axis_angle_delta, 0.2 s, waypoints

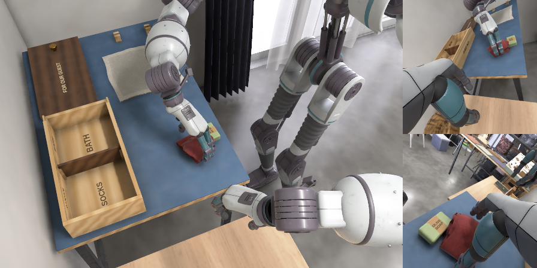R 476 10 46, 0 0 -100, -18 98 0, 119, tips 21 -12 152, 30 128 154, 6 128 154. L 530 343 150, 0 -1 -100, -46 89 0, 52, tips 21 -22 153, 30 -94 154, 6 -94 154. Camera 809 630 1038, -30 -51 -80, -86 50 0

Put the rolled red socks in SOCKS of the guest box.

right position: 0.0 0.0 -2.2; rotation: -0.25 0.88 -0.41 0.1; gripper: 11.9; thumb: 0.0 0.0 0.0; index: 0.0 0.0 0.0; middle: 0.0 0.0 0.0
left position: 0.0 0.0 0.0; gripper: 5.2; thumb: 0.0 0.0 0.0; index: 0.0 0.0 0.0; middle: 0.0 0.0 0.0
